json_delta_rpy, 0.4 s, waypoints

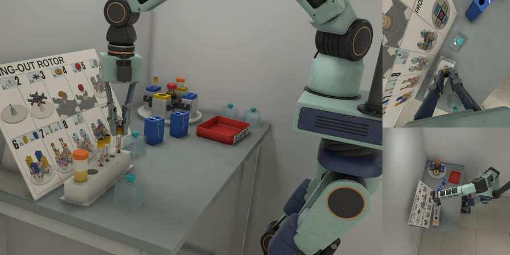R 507 304 115, 0 0 -100, -72 -69 0, 15. Base. Camera -4 1139 468, 33 -88 -33, -92 -38 9

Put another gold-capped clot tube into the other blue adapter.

{"arm": {"position": {"x": 0.5, "y": -8.2, "z": 58.9}, "rotation": {"roll": 0.0, "pitch": -0.1, "yaw": 0.0}, "grip": 0.07}}
